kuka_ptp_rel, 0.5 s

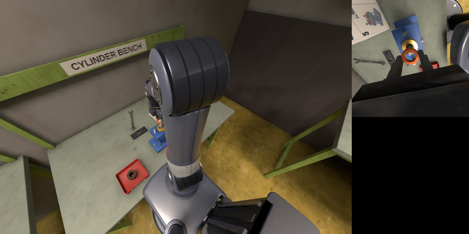R joints 20 11 111 0 57 -109, 350 -105 249, 0 0 -100, -100 2 0, 41. Torso joints 541. Base. Camera -4 102 780, 46 -42 -78, -68 -73 0

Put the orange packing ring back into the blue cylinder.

PTP_REL {A1 -0.35, A2 0.67, A3 0.47, A4 0.00, A5 -1.14, A6 0.34}
GRIP(36.0)
